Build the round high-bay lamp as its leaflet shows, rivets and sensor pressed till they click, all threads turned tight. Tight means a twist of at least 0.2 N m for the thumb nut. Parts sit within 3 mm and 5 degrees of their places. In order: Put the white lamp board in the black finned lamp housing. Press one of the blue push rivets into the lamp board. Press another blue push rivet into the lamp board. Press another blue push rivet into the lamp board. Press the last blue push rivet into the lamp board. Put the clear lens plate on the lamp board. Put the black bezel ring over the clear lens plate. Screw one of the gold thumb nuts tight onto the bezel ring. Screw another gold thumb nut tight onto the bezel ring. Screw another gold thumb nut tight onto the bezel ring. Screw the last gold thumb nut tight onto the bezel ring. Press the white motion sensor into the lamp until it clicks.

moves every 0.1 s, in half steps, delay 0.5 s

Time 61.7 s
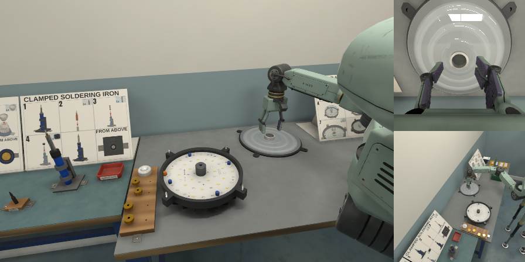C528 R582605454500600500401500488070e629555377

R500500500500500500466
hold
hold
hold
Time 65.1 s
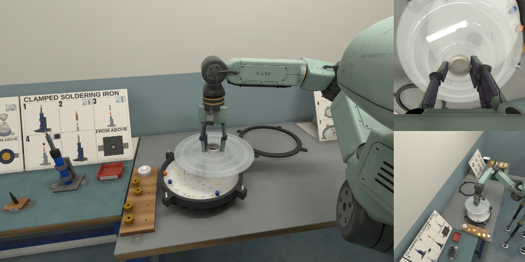C528 R509587391500600500403500523046e601535386

hold
hold
hold
R500502500
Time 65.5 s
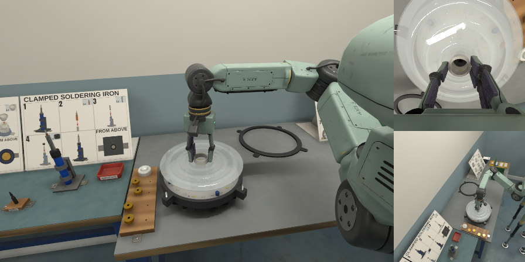C528 R500590383500600500403500526046e591535389

R500506500
R500510500
R500510500
R500510500
R500510500
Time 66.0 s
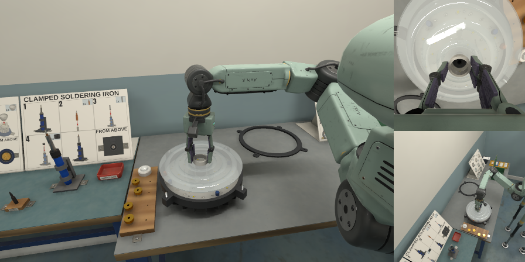C528 R500590383500600500403500526046e590536389

R500510500
R500510500
R500510500
R500510500
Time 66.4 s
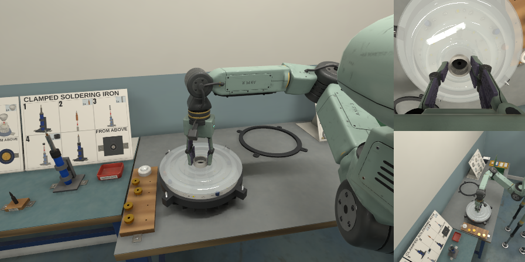C528 R500593383500600500403500526046e590537390

R500508500
R500510500
R500510500
R500506500
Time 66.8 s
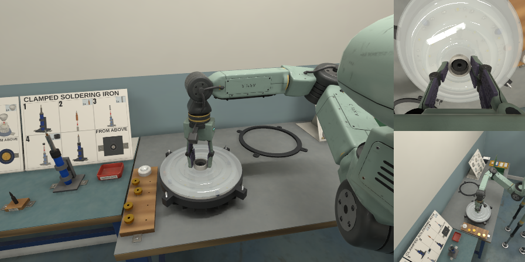C528 R500595383500600500403500526046e590538390

hold
hold
R500500500
hold
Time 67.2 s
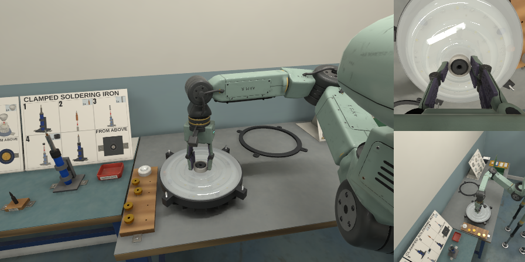C528 R500598383500600500403500526046e590539390

hold
hold
R500500500500500500511
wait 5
R506474510500502500506
